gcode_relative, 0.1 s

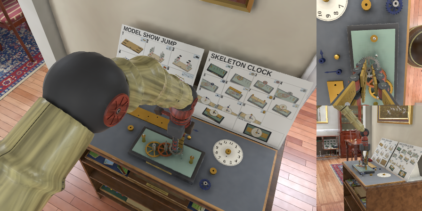R 658 -90 92, 1 0 -100, -100 2 -1, 11. Base. Camera 200 -225 895, 58 27 -77, 44 -90 1

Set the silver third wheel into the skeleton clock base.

G91 G1 X0.1 Y0.0 Z-2.3 A0.0 B0.0 C0.0 S7.0
